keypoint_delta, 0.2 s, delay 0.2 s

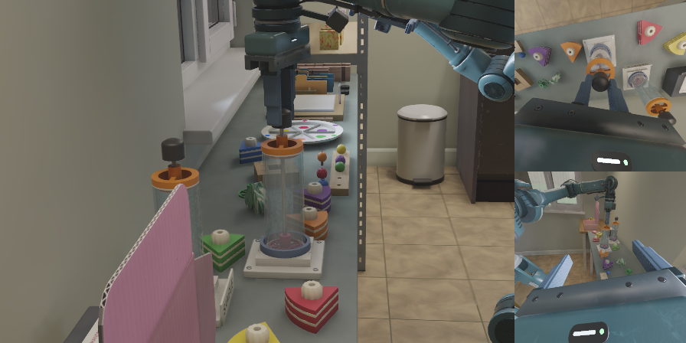R 248 179 1489, -32 7 -94, -91 -30 29, 110. L 24 248 994, 0 100 1, -49 1 -87, 28. Camera 483, -1 32 95, 100 4 0

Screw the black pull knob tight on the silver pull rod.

R500500500 L500500500492500487507500514
